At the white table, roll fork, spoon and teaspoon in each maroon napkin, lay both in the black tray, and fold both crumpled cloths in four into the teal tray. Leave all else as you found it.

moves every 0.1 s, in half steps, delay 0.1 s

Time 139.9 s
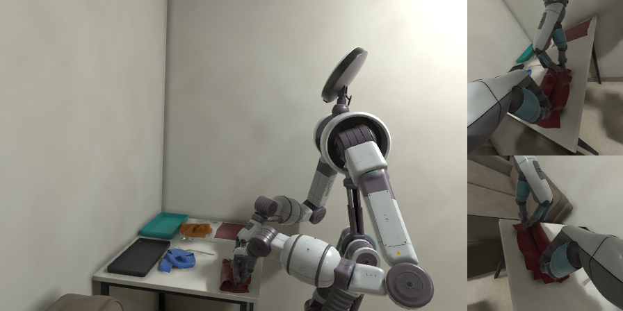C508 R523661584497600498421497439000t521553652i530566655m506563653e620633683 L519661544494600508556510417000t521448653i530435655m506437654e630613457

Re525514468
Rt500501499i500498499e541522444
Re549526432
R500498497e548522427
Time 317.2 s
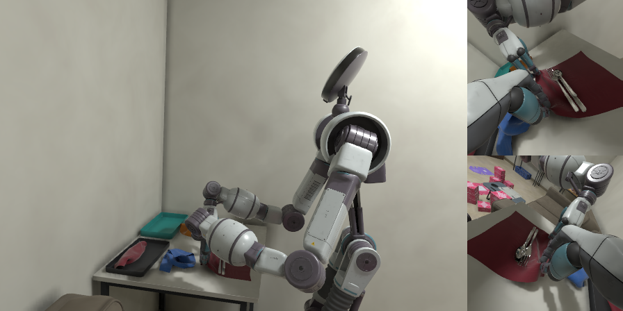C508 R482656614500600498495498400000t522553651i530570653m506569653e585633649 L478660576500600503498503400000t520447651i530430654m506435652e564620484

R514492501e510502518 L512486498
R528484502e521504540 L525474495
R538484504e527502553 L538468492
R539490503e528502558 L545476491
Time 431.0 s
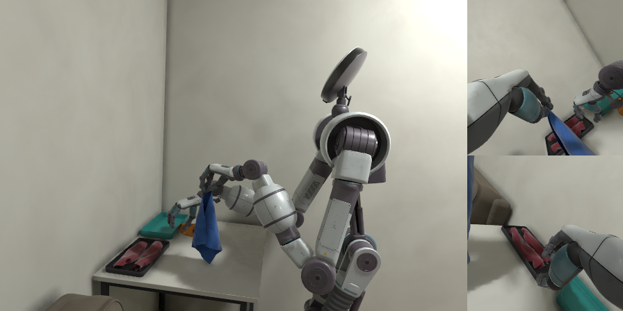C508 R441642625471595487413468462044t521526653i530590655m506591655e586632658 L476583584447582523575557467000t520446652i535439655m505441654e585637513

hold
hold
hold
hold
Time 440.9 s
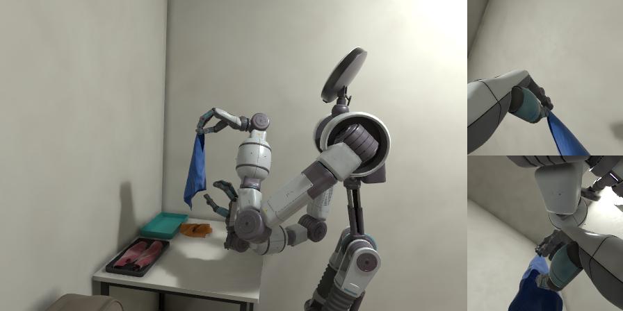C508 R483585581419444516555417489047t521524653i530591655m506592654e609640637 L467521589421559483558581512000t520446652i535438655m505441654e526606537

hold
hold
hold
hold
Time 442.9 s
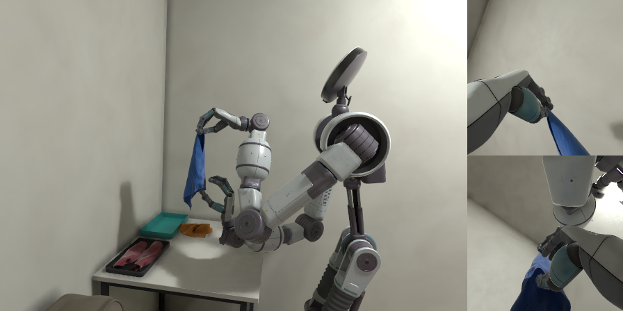C508 R477580581419444516555417489047t521524653i530591655m506592654e604639635 L467521589421559483558581512000t520446652i535438655m505441654e526606537

R494480502
R496480501
R496480501e493498504
R496478501e493498504
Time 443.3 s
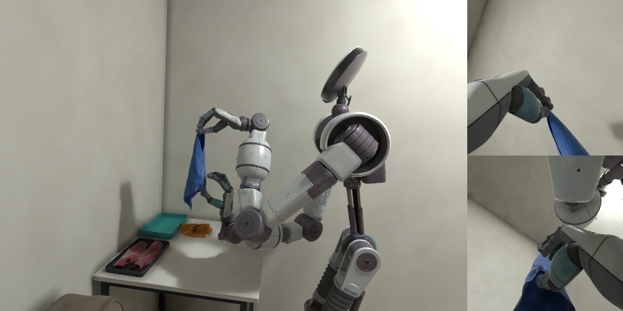C508 R476575581419444516555417489047t521524653i530591655m506592654e602639635 L467521589421559483558581512000t520446652i535438655m505441654e526606537

R497480503e495500504
R500482503e498500501
R500486503e498500501
R501488502e498500501
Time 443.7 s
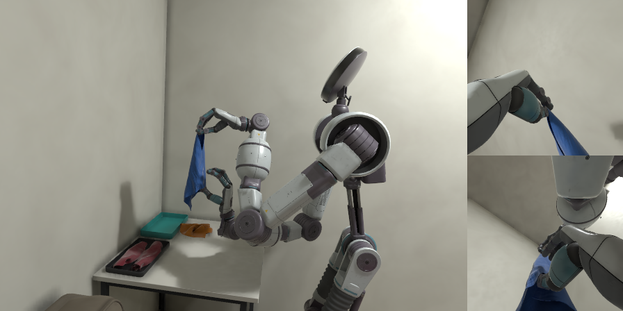C508 R475571582419444516555417489047t521524653i530591655m506592654e601639636 L467521589421559483558581512000t520446652i535438655m505441654e526606537

hold
R500498500
hold
hold
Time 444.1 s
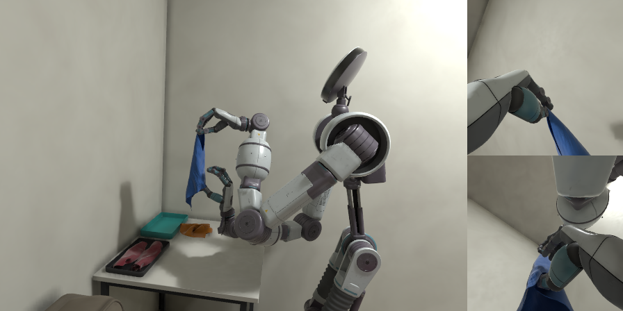C508 R475570582419444516555417489047t521524653i530591655m506592654e601639636 L467521589421559483558581512000t520446652i535438655m505441654e526606537

hold
hold
hold
hold
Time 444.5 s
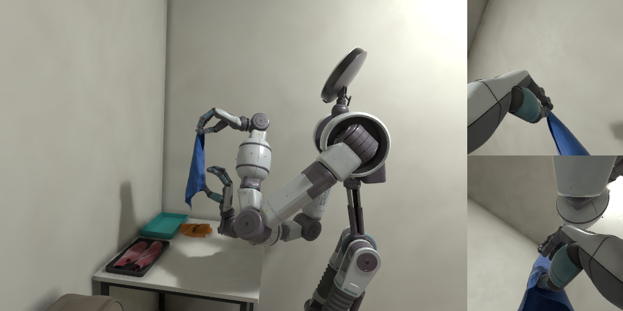C508 R475570582419444516555417489047t521524653i530591655m506592654e601639636 L467521589421559483558581512000t520446652i535438655m505441654e526606537

R500502500t500503500i500497500m500497500
R498504501m500499500
R498506501t501511499i500493499m500497500
R498506501t500501500i500498500
R498506501t500503500i500496500m500495500
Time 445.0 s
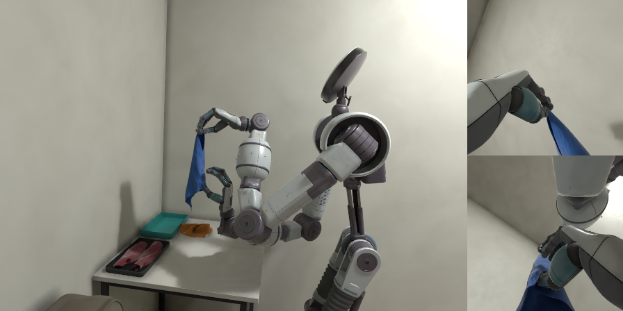C508 R475571582419444516555417489036t522531653i530586654m506589654e601639636 L467521589421559483558581512000t520446652i535438655m505441654e526606537

R498506501t500502500i500496500m500495500
R498506501t500503500i500495500m500495500
R497506500t500503500i500495500m500495500
R497506500t500503500m500495500
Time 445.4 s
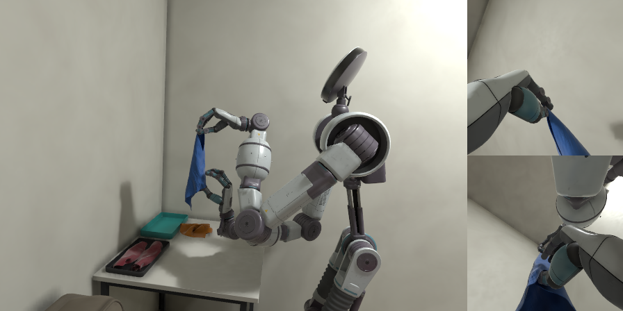C508 R475572582419444516555417489030t522532653i530582655m506583654e601639636 L467521589421559483558581512000t520446652i535438655m505441654e526606537

R498506501t500503500i500496500m500495500
R498506501t500503500i500497500m500496500
R498506501t500504500i500496500m500495500
R498506501i500496500m500496500
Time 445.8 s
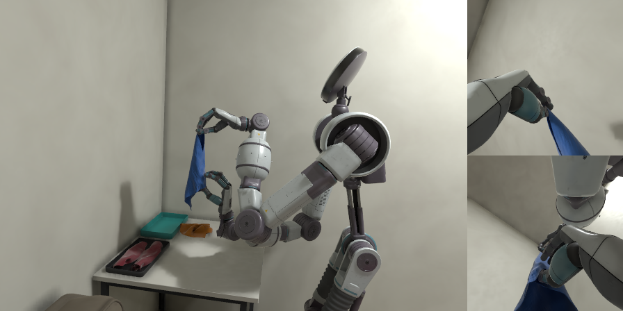C508 R474574583419444516555417489021t522535653i530577655m506578654e601639636 L467521589421559483558581512000t520446652i535438655m505441654e526606537

R498506501t499504500i500495500m500495500
R498506501t499504500i500496500
R498506501i500496500m500496500
R498506501t500504500i500496500m500496500
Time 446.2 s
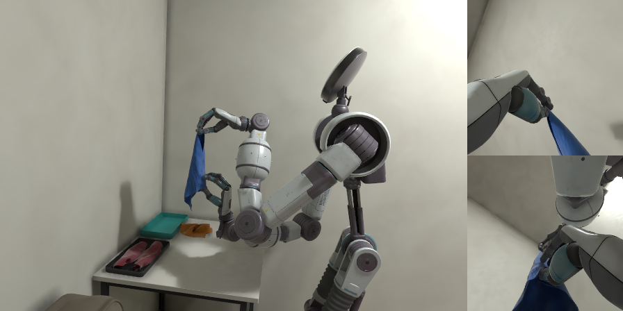C508 R474575583419444516555417489012t521540653i530572655m506573654e601639636 L467521589421559483558581512000t520446652i535438655m505441654e526606537

R498504501t500504500
R498502501t500504500
hold
Rt501508498i500493498m500496499
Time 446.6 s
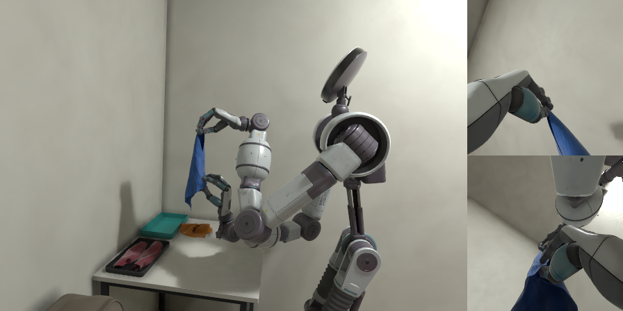C508 R474575583419444516555417489005t521544653i530569655m506569654e601639636 L467521589421559483558581512000t520446652i535438655m505441654e526606537

Rt502516494i500487495m500493497
Rt502521492i499484494m500492497
hold
hold
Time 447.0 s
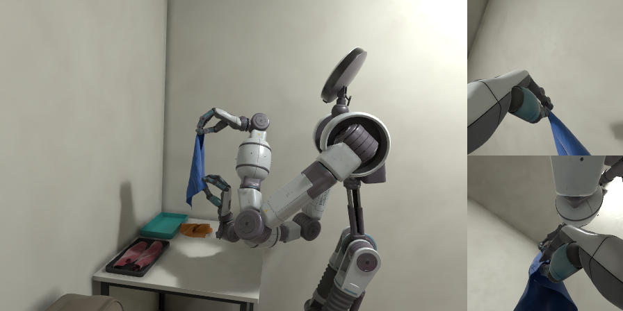C508 R474575583419444516555417489000t521548652i529566654m506565653e601639636 L467521589421559483558581512000t520446652i535438655m505441654e526606537

Rt503519493m501495498
hold
Ri500485494
Rm500494497
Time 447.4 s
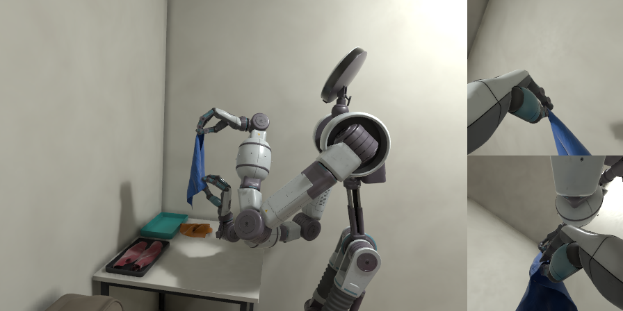C508 R474575583419444516555417489000t521548652i529566654m506565653e601639636 L467521589421559483558581512000t520446652i535438655m505441654e526606537

hold
Rt502520492
hold
Rt502520493
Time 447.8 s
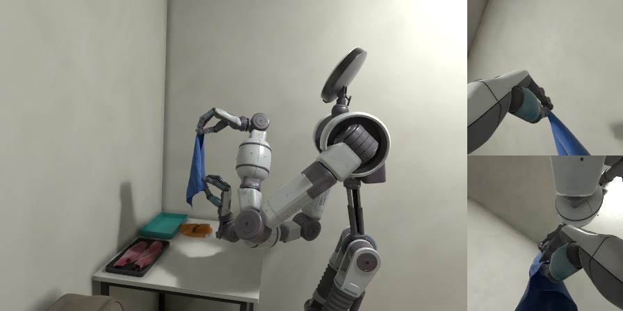C508 R474575583419444516555417489000t522548652i530566654m506564653e601639636 L467521589421559483558581512000t520446652i535438655m505441654e526606537

hold
hold
R509494508499496493500
R519488516498492488500
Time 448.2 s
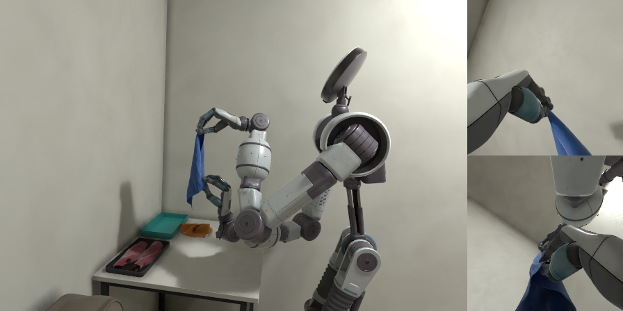C508 R474575584418445515554416490000t522549652i530566654m506564653e602639637 L467521589421559483558581512000t520446652i535438655m505441654e526606537

R525486520498490486500i499484494
R525486520498492486500
R522486520498492486500
R521486519498490486500t502520493m501494498
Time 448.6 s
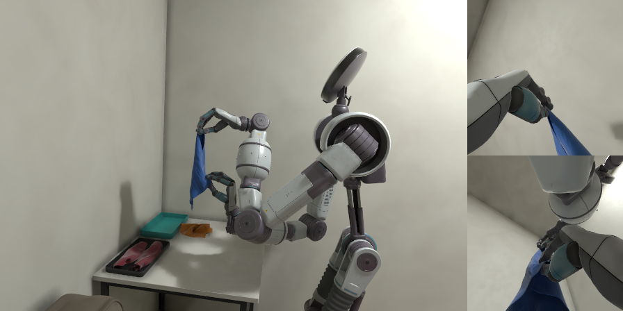C508 R479573588412455510545411494000t521549652i531565655m506564653e612641641 L467521589421559484558581512000t520446652i535438655m505441654e526606537

R522486520498490486500t502520492
R521486519498492488500
R515490511499494493500t503521492
hold
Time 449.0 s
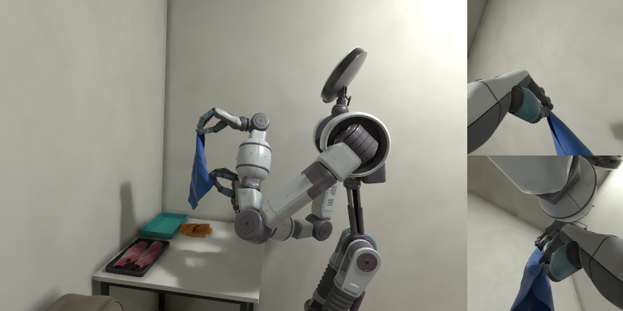C508 R483570591407462505537407497000t521549652i531565655m506564654e619642645 L467521589421559484558581512000t520446652i535438655m505441654e526606537

hold
R497502500
hold
hold
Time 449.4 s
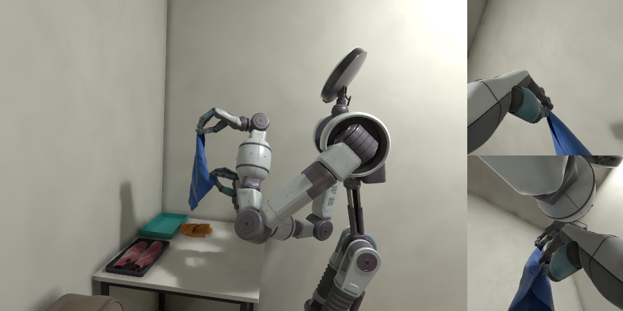C508 R482570591407463505537407497000t521549652i531565655m506564654e619642645 L467521589421559483558581512000t520446652i535438655m505441654e526606537

hold
hold
hold
hold
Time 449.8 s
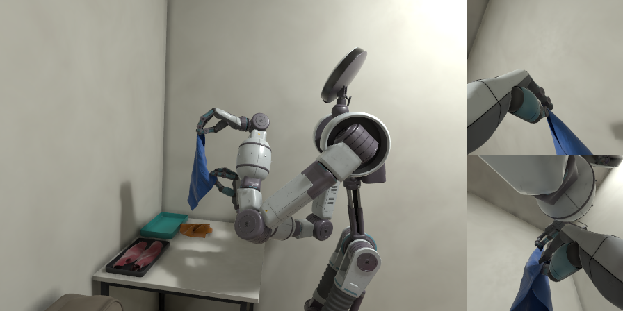C508 R482570591407462505537407497000t521549652i531565655m506564654e619642645 L467521589421559483558581512000t520446652i535438655m505441654e526606537

hold
hold
hold
hold
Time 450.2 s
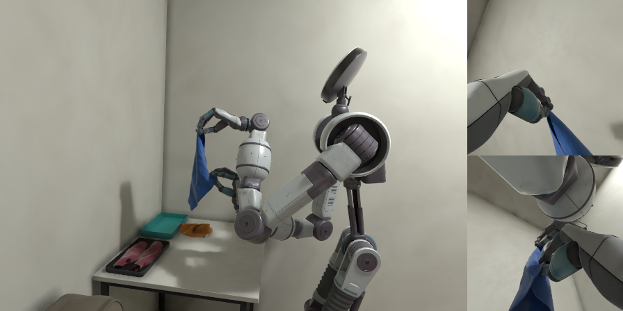C508 R482570591407462505537407497000t521549652i531565655m506564654e619642645 L467521589421559483558581512000t520446652i535438655m505441654e526606537

hold
hold
hold
hold
hold
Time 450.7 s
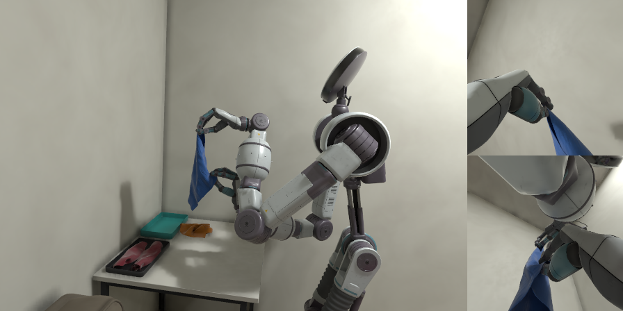C508 R482570591407462505537407497000t521549652i531565655m506564654e619642645 L467521589421559483558581512000t520446652i535438655m505441654e526606537

hold
R500500500499500498500 L502502499
R500506503499496493500 L501512492500508500500
R498514507502492487500e515498524 L502524480500516500500
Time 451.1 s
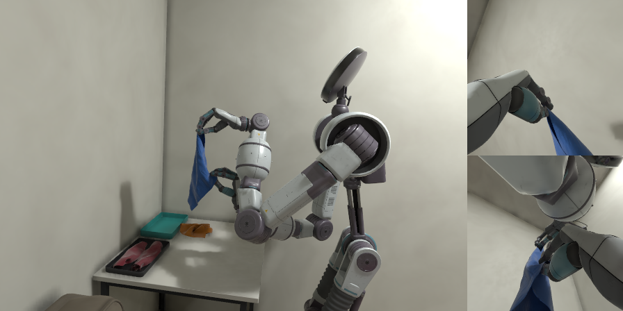C508 R482571591407463505537407498000t521549652i531565655m506564654e620642645 L467521589421559484558581512000t520446652i535438655m505441654e527607536

R498522510503486482500i498485493e523498536 L501538467500524497500
R499524511502484477500e528498536 L500544463502530496500
R499528511501482473500e534498531 L499552462500532494500
R498526513502482475500 L500550460499534496500
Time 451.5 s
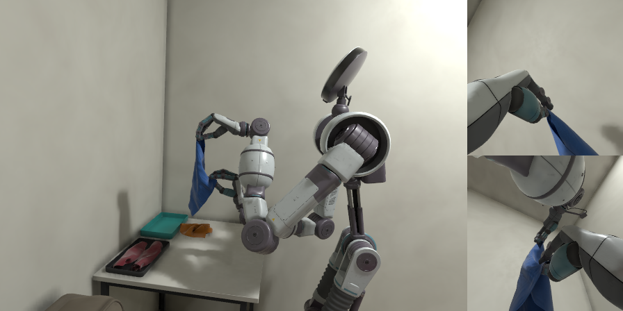C508 R482576593403477495523403500000t521549652i531565654m506564654e625641652 L467530583421561498561579501000t520446652i535439655m505441654e536615518

R496524514502482475500i498485494 L502548462500534497500
R496526514504482473500 L500552466502534496500
R498522513504482473500 L498550467502532496500
R497518515502482475500 L498550467500532494500
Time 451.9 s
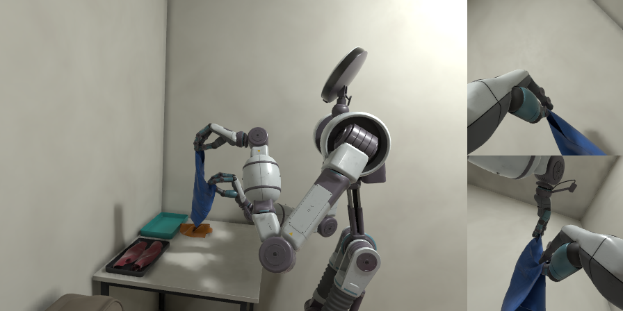C508 R481582595402496481505400499000t521549652i531565655m506564654e630640658 L467540576424563516561578486000t519446652i534439654m505441654e551618495

R497516515506482476500t503521492m500493497 L498550467498534494500
R496516514509482477500 L498550470498534494500
R496516514510482478500 L498550470498532494500
R496514514509482479500i498485494 L498548473496530493500
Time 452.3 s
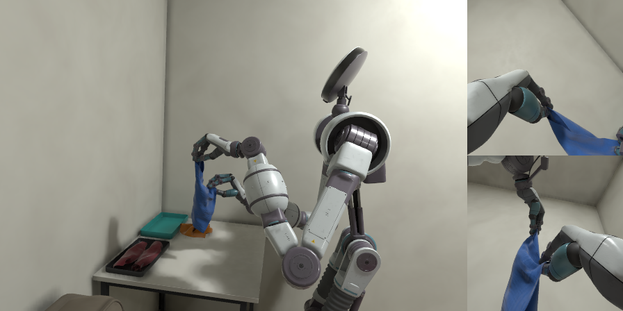C508 R480586597406514469488401494000t521549652i531564654m506564654e631639665 L467550571432566532559575470000t519446652i534440654m505441654e564612471

R498508510507488486500 L497530481496520495500
hold
Ri499484493 L498504501502502499500
Rt504522492
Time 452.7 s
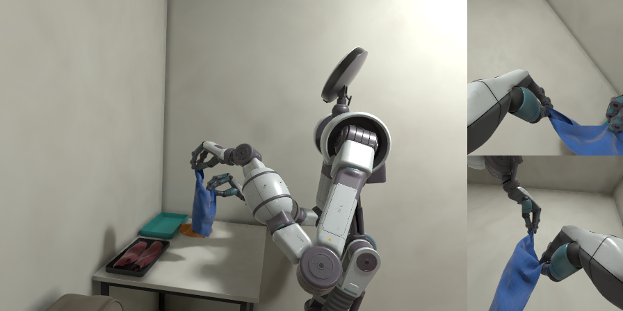C508 R480588598410522463480403489000t520548652i529564655m505563654e631638668 L467556568438569538557573462000t519446652i534440654m505441654e567607461

hold
R500500500m501493496
hold
hold
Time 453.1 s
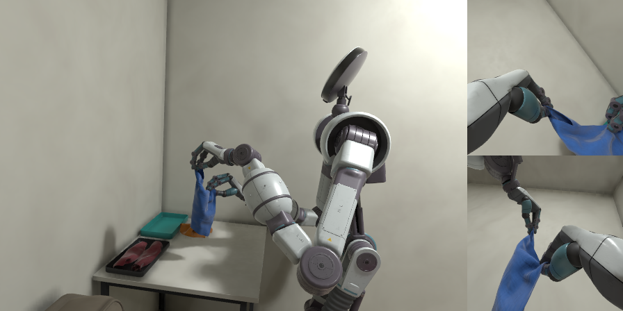C508 R480588598410522463481402489000t519548652i528565655m506564654e631638668 L467555568438569539557573463000t519446652i534440654m505441654e568608462

R497500500
hold
hold
hold
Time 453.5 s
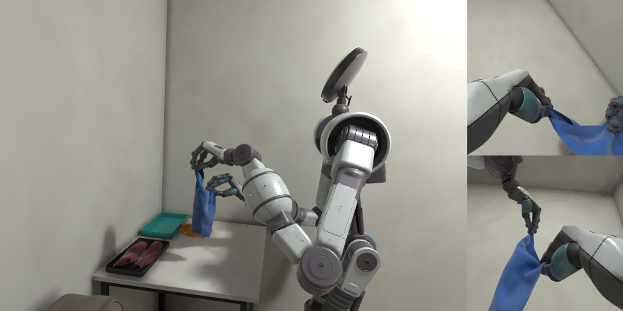C508 R480588598410522463481402489000t519548652i528565655m506564654e630638668 L467555568438569538557573463000t519446652i534440654m505441654e568608462

hold
hold
hold
hold
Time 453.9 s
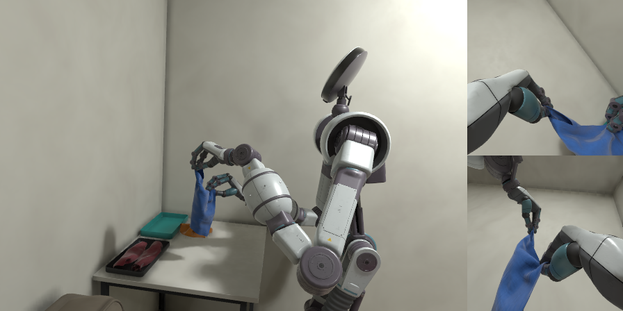C508 R480588598410522463481402489000t519548652i528565655m506564654e630638668 L467555568438569538557573463000t519446652i534440654m505441654e568608462

hold
hold
Re504504489
hold
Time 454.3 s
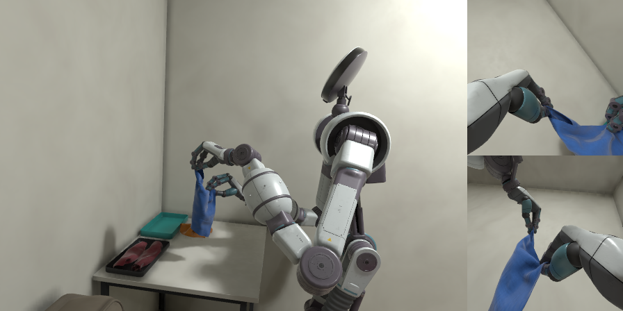C508 R480588598410522463481402489000t519548652i528565655m506564654e630638667 L467555568438569538557573463000t519446652i534440654m505441654e567608462

hold
hold
hold
hold
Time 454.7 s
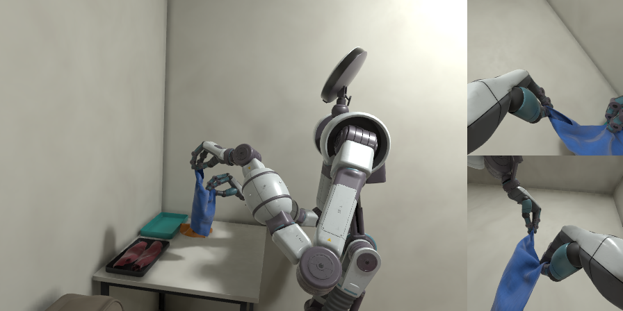C508 R480588598410522463481402489000t519548652i528565655m506564654e631639667 L467555568438568538557573463000t519446652i534440654m505441654e567608462

Re502502490
Re504502489
Re505502488
Re504502486
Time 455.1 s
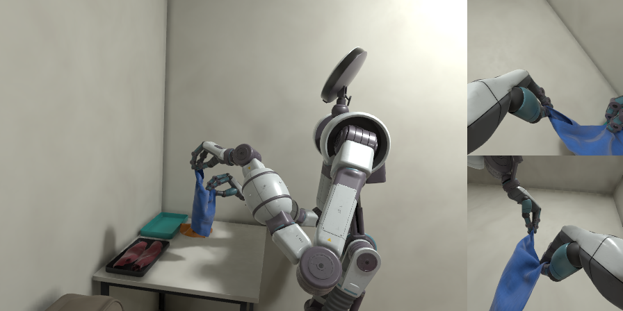C508 R480588598410522463481402489000t519548652i528565655m506564654e631639667 L467555568438569538557573463000t519446652i534440654m505441654e567608462

Re505504485
Re506504482
Re506504482
R498500501e506504479
Re507504478
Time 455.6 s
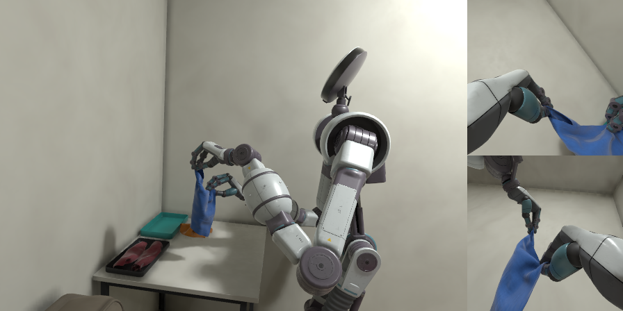C508 R480587598410522463481402489000t519548652i528565655m506564654e631639666 L467555568438568538557573463000t519446652i534440654m505441654e567608462

hold
hold
hold
Re506506482
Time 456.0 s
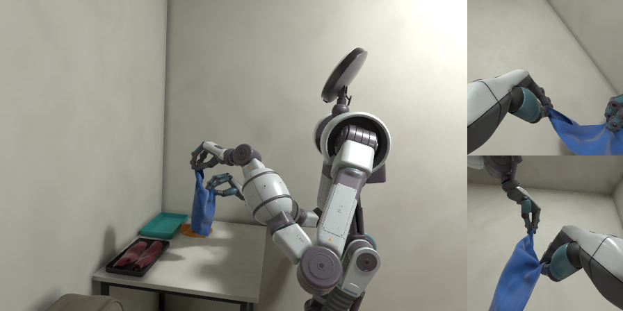C508 R480588598410522463481402489000t519548652i528565655m506564654e631639664 L467556568438569538558573463000t519446652i534440654m505441654e568608462

hold
hold
hold
hold
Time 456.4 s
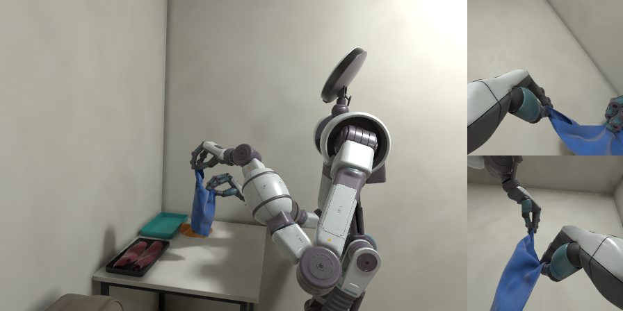C508 R480588598410522463481402489000t519548652i528565655m506564654e632640662 L467555568438568538557573463000t519446652i534440654m505441654e567608462

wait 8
R502500499
hold
R503498497
R502498496500498500500
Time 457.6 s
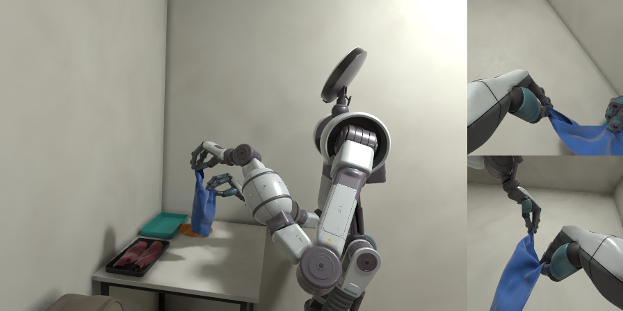C508 R480588598410522463481403489000t519548652i528565655m506564654e632640663 L467555568438569538557573463000t519446652i534440654m505441654e567608462

R502498496
R502498496500498500500
R502498496500498500500
R503496495500498500500
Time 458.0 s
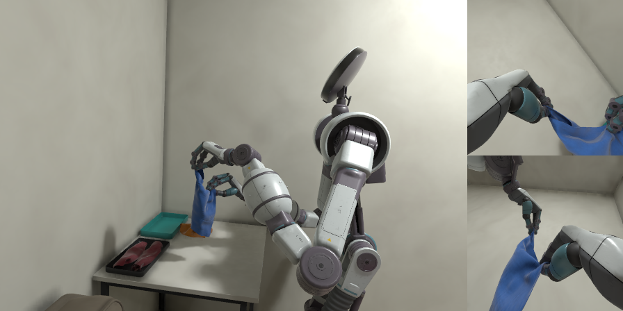C508 R480587597410522461481403489000t519548652i528565655m506564654e631639664 L467555568438569538557573463000t519446652i534440654m505441654e567608462

R503496495500498500500e494496518
R503496495500496500500e493494519
R503496497e494496518
R503496497500498500500e495496512
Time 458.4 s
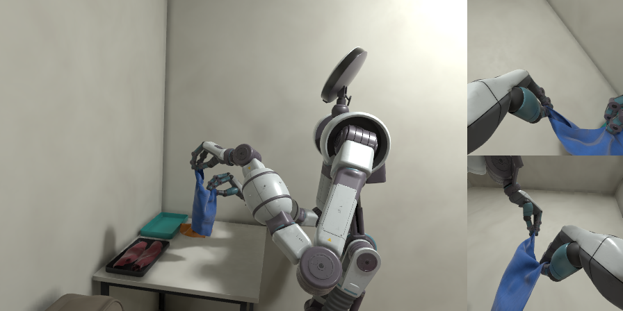C508 R481586596411522460481402488000t519548652i528565655m506564654e630638667 L467555568438568538557573463000t519446652i534440654m505441654e567608462

R505498496500498500500e496498511
R503492495e495496510
R503496497500498500500e495496510
R503494497e497498508
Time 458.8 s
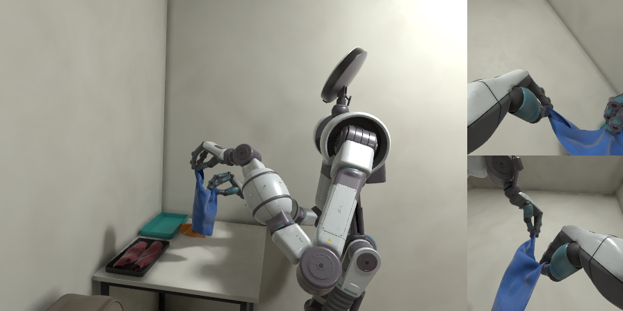C508 R482585595412522459481402488000t519548652i528565655m506564654e629638669 L467555568438568538557573463000t519446652i534440654m505441654e567608462

Re498498507
R502496499
R501494502
hold
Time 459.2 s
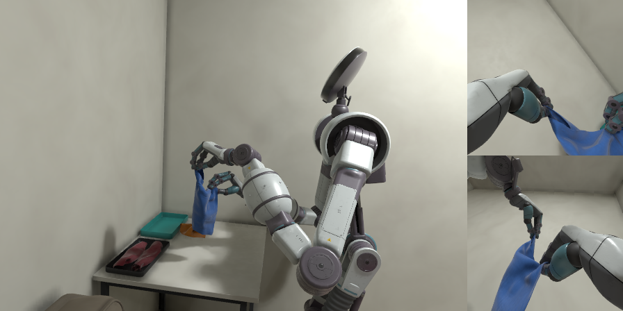C508 R482585595412522458481402488000t519548652i528565655m506564654e629638670 L467555568438568538557573463000t519446652i534440654m505441654e567608462

R500498503
hold
R498498504500502500500
R498500504
